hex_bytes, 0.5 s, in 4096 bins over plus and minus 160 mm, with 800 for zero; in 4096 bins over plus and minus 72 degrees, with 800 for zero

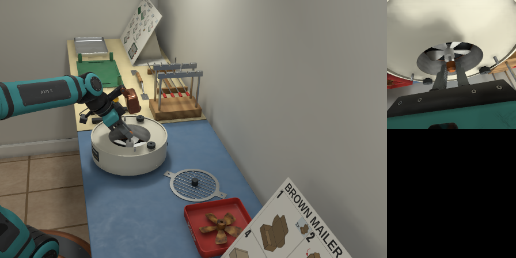R -166 741 1129, 56 81 18, -31 0 95, 21. Camera 837, 4 53 85, 100 -8 0

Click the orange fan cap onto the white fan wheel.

84D7FF874800800800E5D
